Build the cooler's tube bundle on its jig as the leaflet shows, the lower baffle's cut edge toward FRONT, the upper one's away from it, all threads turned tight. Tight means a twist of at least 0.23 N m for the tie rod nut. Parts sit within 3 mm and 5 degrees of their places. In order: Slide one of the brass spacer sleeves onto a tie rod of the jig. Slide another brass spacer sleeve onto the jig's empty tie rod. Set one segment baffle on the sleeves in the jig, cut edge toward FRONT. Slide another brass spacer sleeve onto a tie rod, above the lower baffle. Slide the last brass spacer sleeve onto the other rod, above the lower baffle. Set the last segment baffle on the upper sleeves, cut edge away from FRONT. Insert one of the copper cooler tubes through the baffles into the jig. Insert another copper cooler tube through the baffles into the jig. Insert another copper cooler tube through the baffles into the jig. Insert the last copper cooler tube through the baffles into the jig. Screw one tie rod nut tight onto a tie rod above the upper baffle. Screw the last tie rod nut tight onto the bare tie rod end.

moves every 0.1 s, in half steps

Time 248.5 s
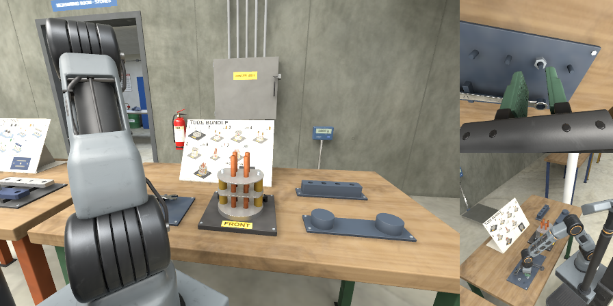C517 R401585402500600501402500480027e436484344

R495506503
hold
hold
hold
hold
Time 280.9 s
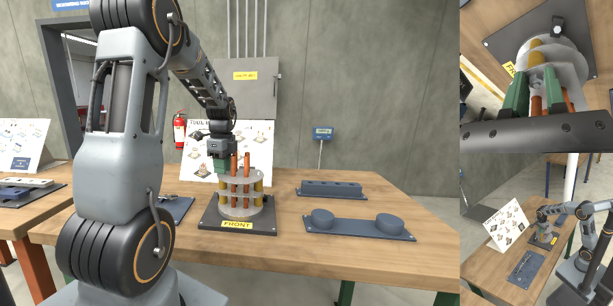C517 R491562404501600501535499594023e465475331

R500500500500386500500
R500500500500386500500
R500500500500388500500
R500498500500388500500
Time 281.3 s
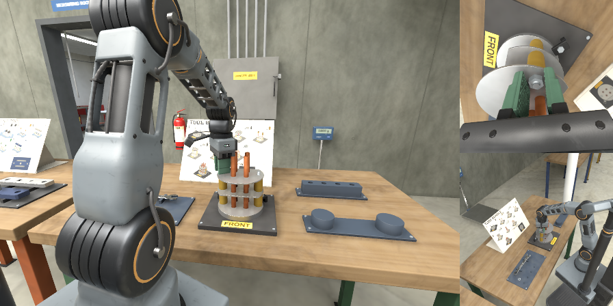C517 R491562404500600501455499589023e465475331

R500498500498386499500
R502500501498386499500
R500500500500386500500
R500500500500386500500
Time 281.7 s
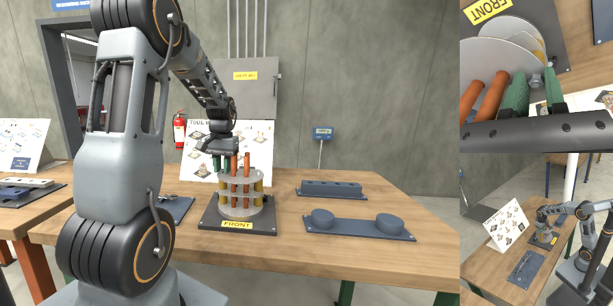C517 R491562404500600501404500527023e465475331

R500500500500388500500
R500500500500388500500
R500500500500386500500
R500500500500386500500
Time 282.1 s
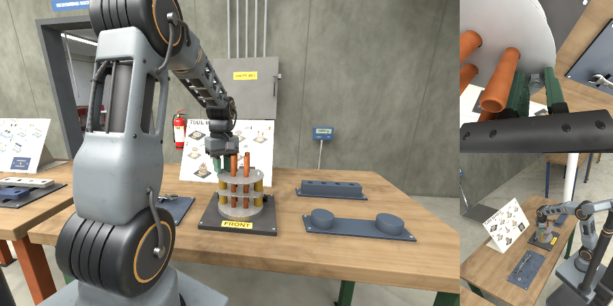C517 R491562404500600501415501447023e465475331

R500500500498386499500
R500500500500388500500
R500498500500388500500
R501498498500390500500
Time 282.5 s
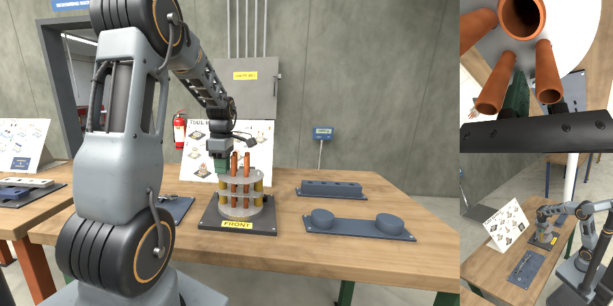C517 R491562404500600501481501402023e465475331

R500500500500408500500
R500500500500430500500
R500500500500454500500
R500500500500472500500
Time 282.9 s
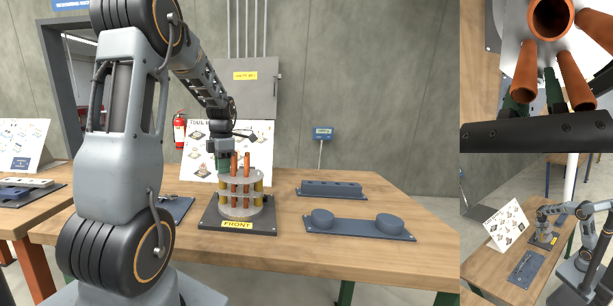C517 R491561404501600501535500406023e465475331

R500500500500488500500
hold
hold
R500500500500500500477
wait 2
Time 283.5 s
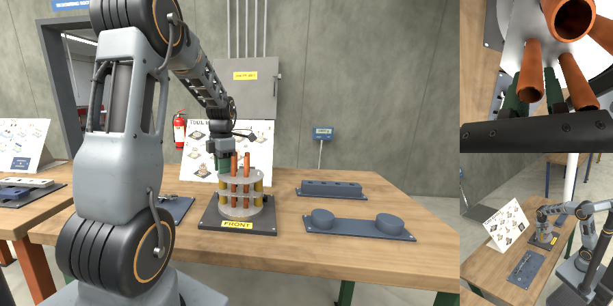C517 R491562404501600501540500408023e465475331

hold
hold
hold
R500500500500508500500
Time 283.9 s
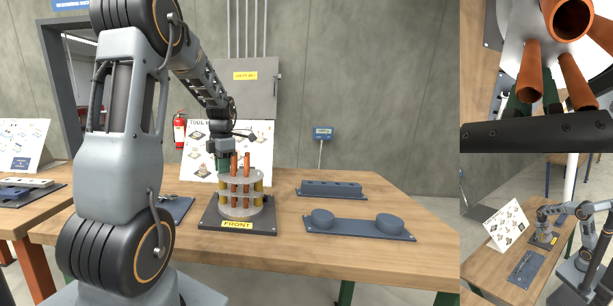C517 R491562403500600501540500408016e465475331

R500500500500546500500
R500500500500588500500
R500500500500610500500
R500500500500616500500
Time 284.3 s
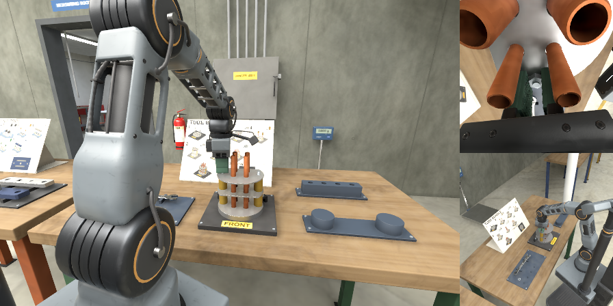C517 R491562404500600501488501401016e465475331

R500500500500616500500
R500500500500614500500
R500500500500614500500
R500500500500614500500
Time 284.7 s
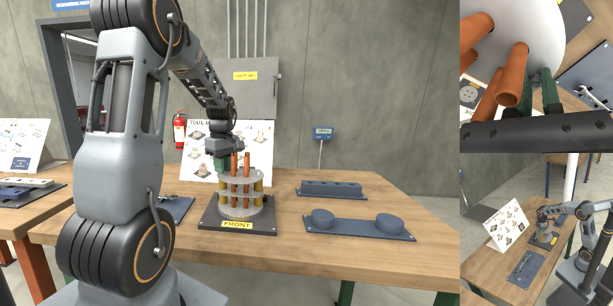C517 R491562404500600501418501442016e465475331

R500500500500616500500
R500500500500616500500
R500500500500614500500
R500500500500614500500
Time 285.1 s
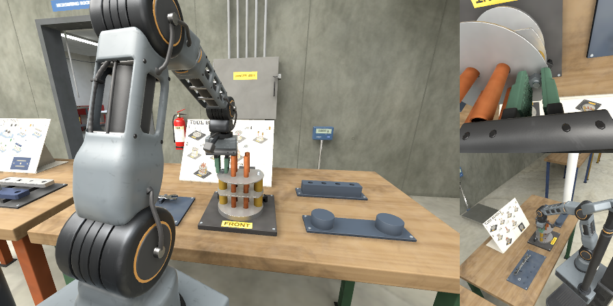C517 R491562404500600501403500523016e465475331

R500500500500614500500
R500500500500614500500
R500500500500614500500
R500500500500614500500
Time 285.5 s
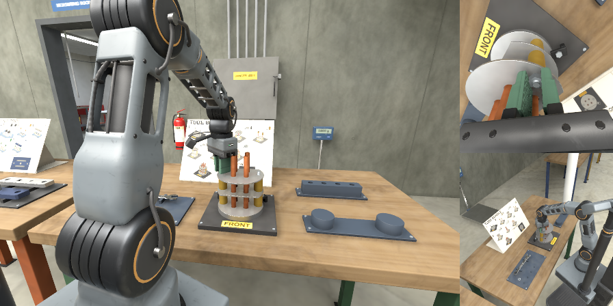C517 R491562404500600501451500587016e465475331

R500500500500614500500
R500500500500616500500
R500500500500614500500
R500500500500614500500
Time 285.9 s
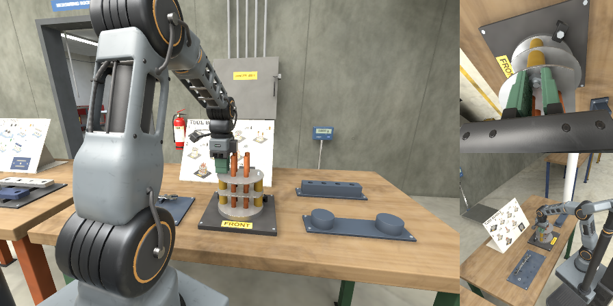C517 R491562403500600501533499594016e465475331

R500500500500614500500
R500500500500616500500
R500500500500616500500
R499500502500610500500
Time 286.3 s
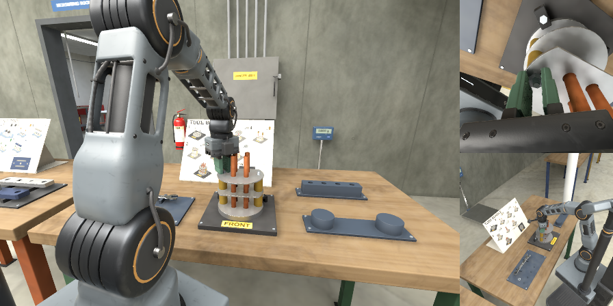C517 R491562403500600501592500539016e465475331

R499500502500594500500
R499500502500574500510
R500500500500542500507
hold
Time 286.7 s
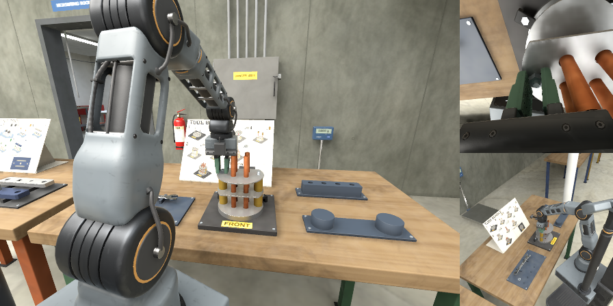C517 R491562403500600501599500486016e465475331

hold
hold
hold
hold
hold
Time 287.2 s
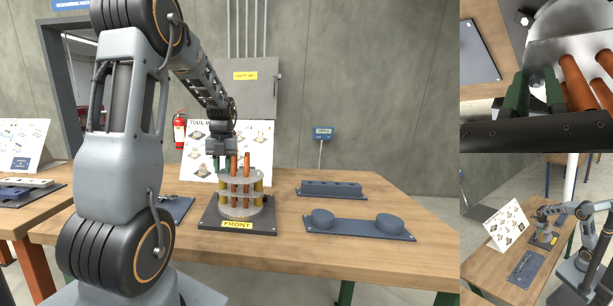C517 R491562403500600501599500486023e465475331

R500500500500454500500
R500500500500410500500
R500500500500390500500
R500500500500388500500
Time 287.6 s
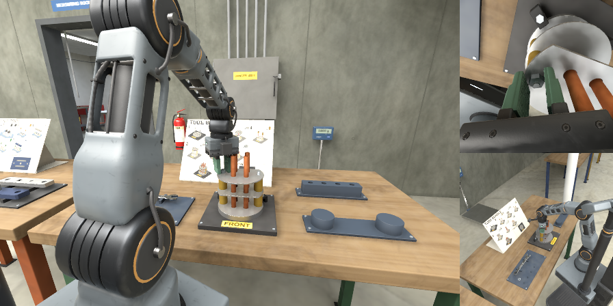C517 R491562403500600501589499546023e465475331

R500500500500388500500
R500500500500386500500
R500498500500388500500
R500498500500388500500
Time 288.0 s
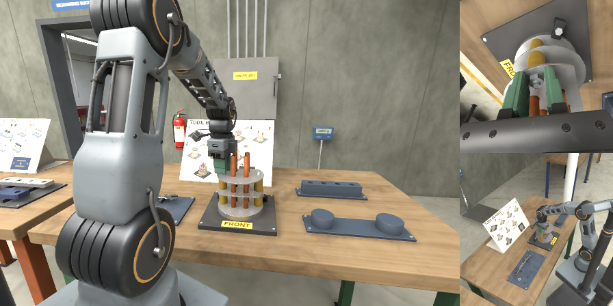C517 R491562403500600501526499596023e465475331

R500500500500388500500
R500500500500388500500
R500500500500388500500
R500500500500386500500
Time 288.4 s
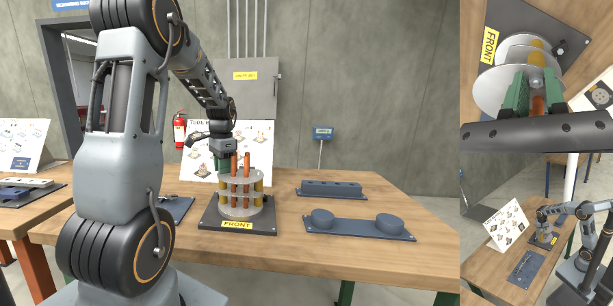C517 R491562403501600501447499585023e465475331

R500500500500388500500
R500500500500388500500
R500498500500388500500
R502498501500386500500
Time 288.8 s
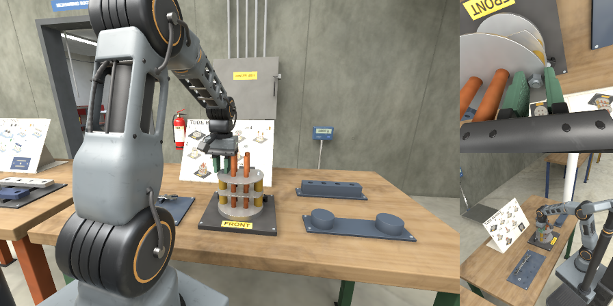C517 R491562404500600501402500519023e465475330

R502500501500388500500
R500500500498388499500
R500500500498388499500
R500500500500388500500
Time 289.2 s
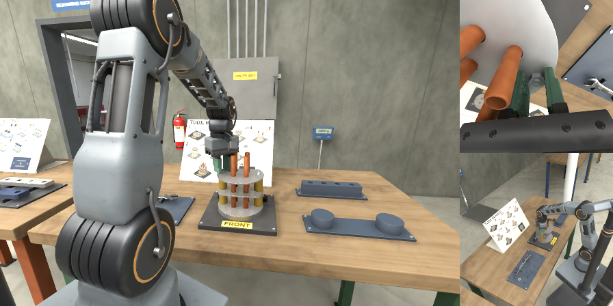C517 R491562404500600500419501441023e465475331

R500500500500388500500
R500500500500386500500
R500500500500386500500
R500500500500392500500
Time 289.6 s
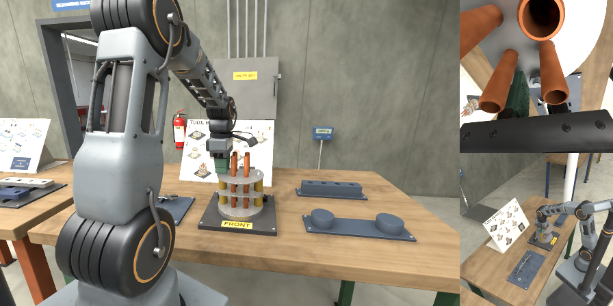C517 R491562404500600501488501401023e465475331

R500500500500408500500
R500500500500430500500
R500500500500454500500
R501498498500472500500
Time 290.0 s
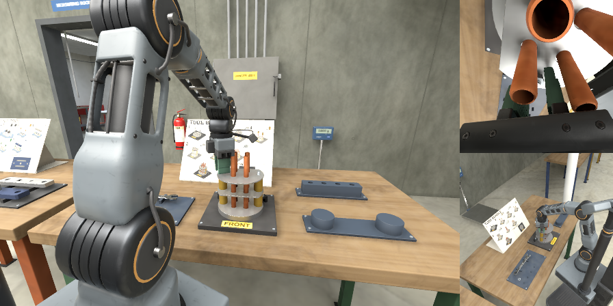C517 R491562404501600501534500406023e465475331

hold
R500500500
R500500500500500500500
R500500500500500500477
R500500500
hold
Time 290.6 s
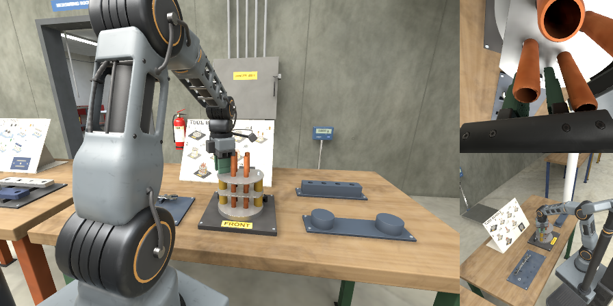C517 R491561403501600501537500407023e465475331

hold
hold
hold
R500500500500524500500
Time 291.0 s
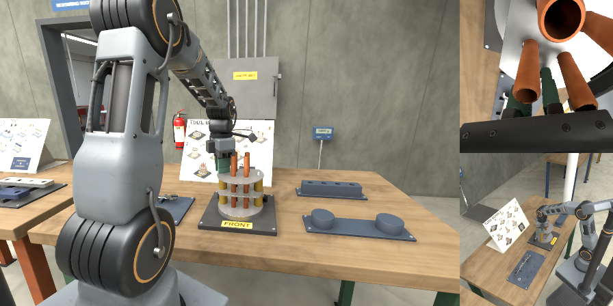C517 R491562403501600501537500407016e465475331

R500500500500568500500
R500500500500602500500
R500500500500612500500
R500500500500614500500
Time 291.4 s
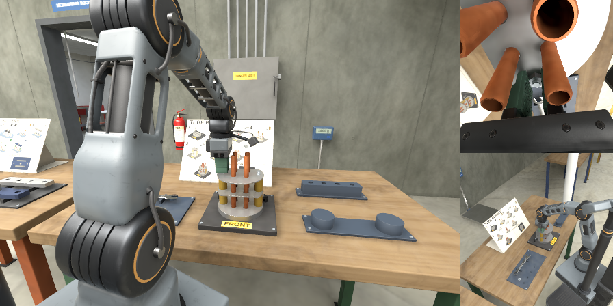C517 R491562404500600500474501403016e465475331

R500500500500612500500
R500500500500612500500
R500500500500614500500
R500500500500614500500
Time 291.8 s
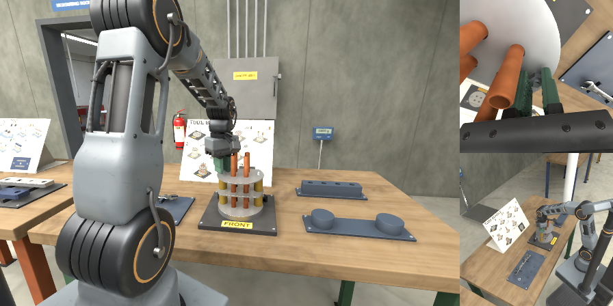C517 R491562404500600501412501453016e465475331

R500500500500614500500
R500500500500612500500
R500500500500612500500
R500500500500614500500
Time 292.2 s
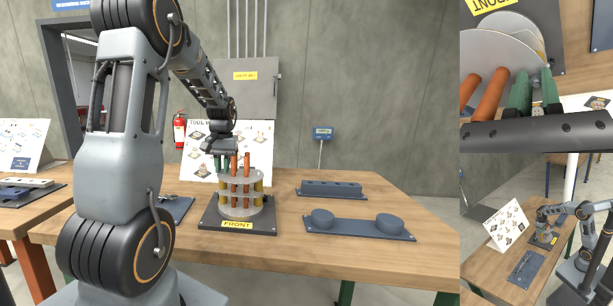C517 R491562404500600501406500533016e465475331

R500500500500614500500
R500500500500612500500
R500500500500614500500
R500500500500614500500
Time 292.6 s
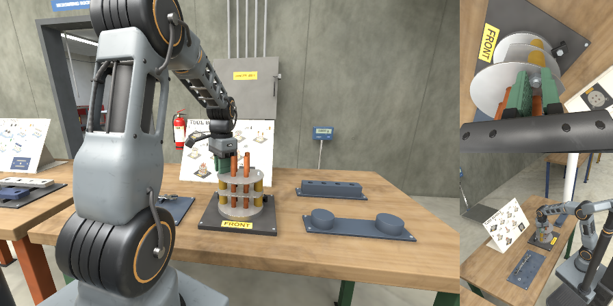C517 R491562404500600501461499592016e465475331

R500500500500614500500
R500500500500614500500
R500500500500612500500
R500500500500612500500
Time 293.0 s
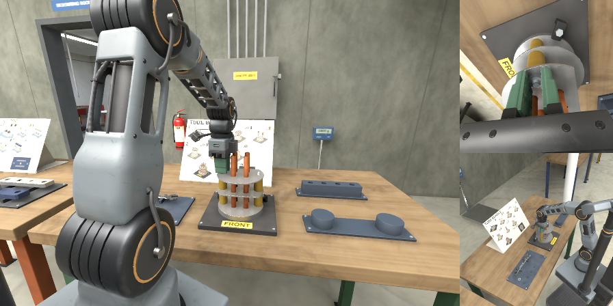C517 R491562403500600501541499591016e465475331

R500500500500614500500
R500500500500604500500
R500500500500586500500
R500500500500556500500
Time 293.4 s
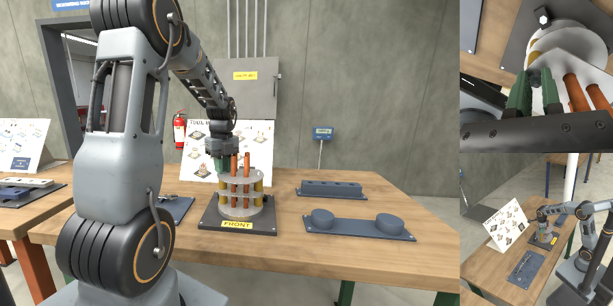C517 R491562404500600501591499542016e465475331

R500500500500528500500
hold
hold
R500500500500504500510
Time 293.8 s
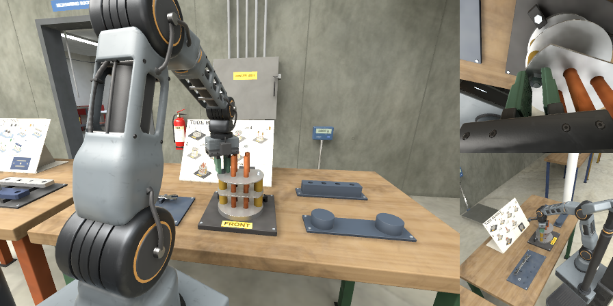C517 R491562404500600501595499532017e465475331

R500500500500504500506
hold
hold
hold
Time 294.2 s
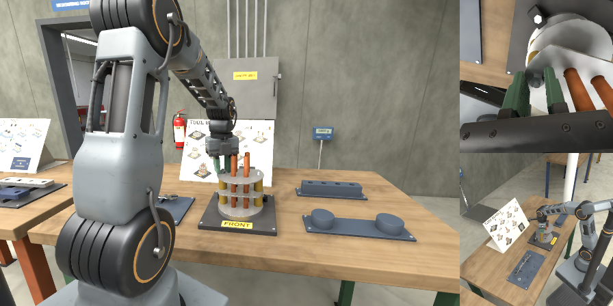C517 R491562404500600501595499531023e465475331

hold
hold
hold
R500482500
R496464501500498500505
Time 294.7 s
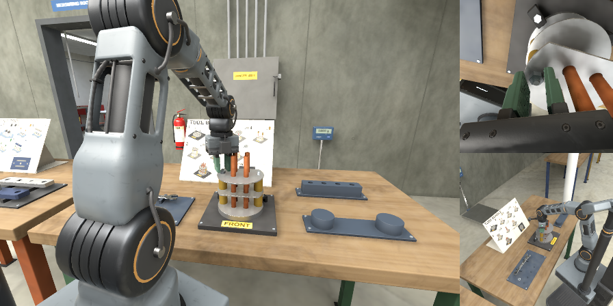C517 R491559404500600501595500530023e465475330

R474452502500492500500
R448456505498482499500
R417474509498462499500
R398496512500442500500
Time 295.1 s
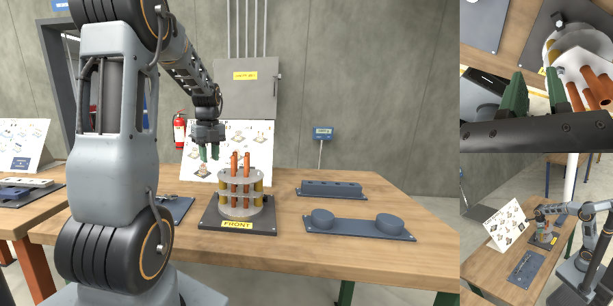C517 R478552405501600500587499549028e462474327

R391514512500430500500
R389522511500424500500
R391528514499424502500
R391532514499422502500
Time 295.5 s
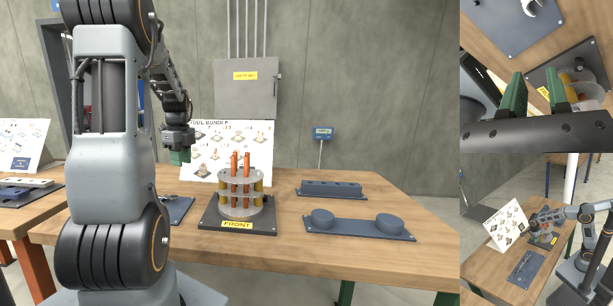C517 R455557408501600500549499587028e457474329

R393536512499424502500
R391540512501422503500
R393542512501422503500
R395542513499424502500
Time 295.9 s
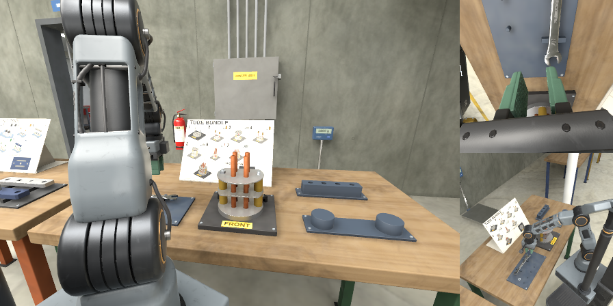C517 R432565411500600501495499600028e451477335

R395544513500424500500
R395546513502424501500
R396548511501424503500
R398550512499424502500
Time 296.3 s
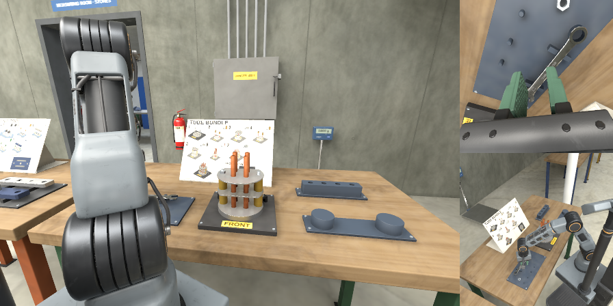C517 R410575413500600501443499582028e442482344

R402552513499436502500
R410550511502452501500
R434542508502472501500
R458532506499488502500
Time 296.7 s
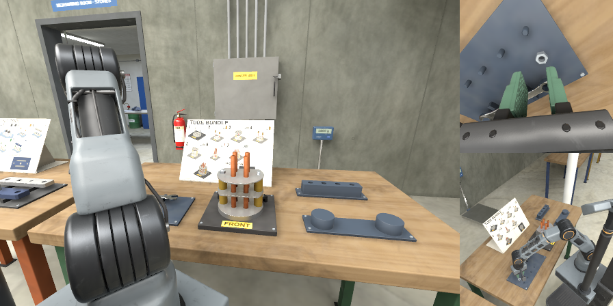C517 R393584415500600501421499561028e431490351

R480518504499496502500
hold
R500500500
hold
